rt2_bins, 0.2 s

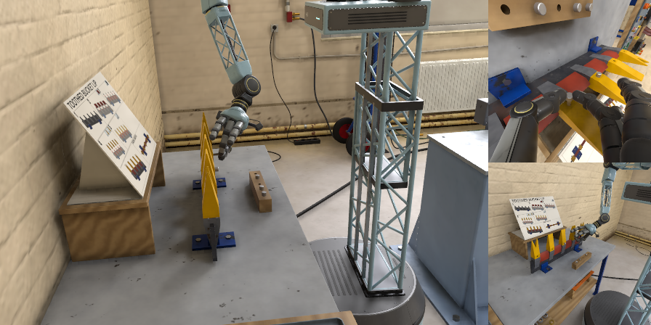R 487 121 146, 34 72 -60, -5 66 75, 8, tips 0 -17 175, 30 94 177, 0 14 178, -30 95 176. Camera 425 1503 660, -1 -93 -37, -100 2 -4

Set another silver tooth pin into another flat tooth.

0 127 128 128 128 128 128 255 128 119 132 128 128 128 128 142 135 128 128 128
